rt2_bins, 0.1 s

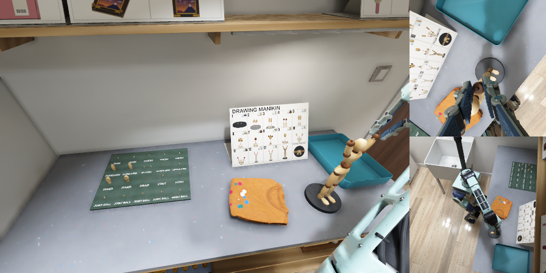R 496 -408 1140, 20 12 -97, -53 -83 -20, 20. Base. Head 3 39. Camera 5 139 1492, 78 4 -63, 5 -100 0

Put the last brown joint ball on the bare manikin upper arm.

0 128 128 128 128 128 128 255 128 128 128 128 128
